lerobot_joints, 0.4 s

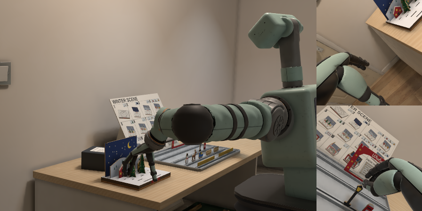R joints 25 65 -4 70 99 -39 -5, 605 -539 98, 42 19 -89, 91 -10 41, 8, tips 17 45 99, 18 67 106, 3 65 106. L joints 19 94 -17 140 74 -74 86, 403 309 124, 0 0 -100, -100 0 0, 81, tips 13 10 103, 18 -89 104, 3 -90 105. Torso joints 214. Base. Camera -323 1403 508, 52 -84 -13, -85 -53 4
{"right_j1.pos": 25.2, "right_j2.pos": 65.1, "right_j3.pos": -3.8, "right_j4.pos": 69.8, "right_j5.pos": 98.8, "right_j6.pos": -38.9, "right_j7.pos": -4.8, "right_grip.pos": 10, "right_thumb_x.pos": 17.0, "right_thumb_y.pos": 45.3, "right_thumb_z.pos": 99.5, "right_index_x.pos": 17.5, "right_index_y.pos": 66.7, "right_index_z.pos": 106.4, "right_middle_x.pos": 3.5, "right_middle_y.pos": 65.4, "right_middle_z.pos": 105.6, "left_j1.pos": 18.8, "left_j2.pos": 94.4, "left_j3.pos": -16.7, "left_j4.pos": 140.0, "left_j5.pos": 73.8, "left_j6.pos": -73.8, "left_j7.pos": 86.2, "left_grip.pos": 100, "left_thumb_x.pos": 12.7, "left_thumb_y.pos": 10.3, "left_thumb_z.pos": 103.3, "left_index_x.pos": 17.8, "left_index_y.pos": -89.0, "left_index_z.pos": 104.3, "left_middle_x.pos": 3.5, "left_middle_y.pos": -89.5, "left_middle_z.pos": 105.2, "t1.pos": 214.4, "forward.pos": 0.0, "left.pos": 0.0, "turn_left.pos": 0.0}

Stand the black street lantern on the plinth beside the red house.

{"right_j1.pos": 25.6, "right_j2.pos": 64.5, "right_j3.pos": -3.7, "right_j4.pos": 68.6, "right_j5.pos": 99.0, "right_j6.pos": -38.9, "right_j7.pos": -6.2, "right_grip.pos": 10, "right_thumb_x.pos": 16.7, "right_thumb_y.pos": 45.7, "right_thumb_z.pos": 99.7, "right_index_x.pos": 17.3, "right_index_y.pos": 66.1, "right_index_z.pos": 106.4, "right_middle_x.pos": 3.5, "right_middle_y.pos": 65.5, "right_middle_z.pos": 105.5, "left_j1.pos": 18.8, "left_j2.pos": 94.4, "left_j3.pos": -16.8, "left_j4.pos": 140.0, "left_j5.pos": 73.8, "left_j6.pos": -73.8, "left_j7.pos": 86.2, "left_grip.pos": 100, "left_thumb_x.pos": 12.7, "left_thumb_y.pos": 10.3, "left_thumb_z.pos": 103.3, "left_index_x.pos": 17.8, "left_index_y.pos": -89.0, "left_index_z.pos": 104.3, "left_middle_x.pos": 3.5, "left_middle_y.pos": -89.5, "left_middle_z.pos": 105.3, "t1.pos": 214.4, "forward.pos": 0.1, "left.pos": -0.1, "turn_left.pos": 0.0}
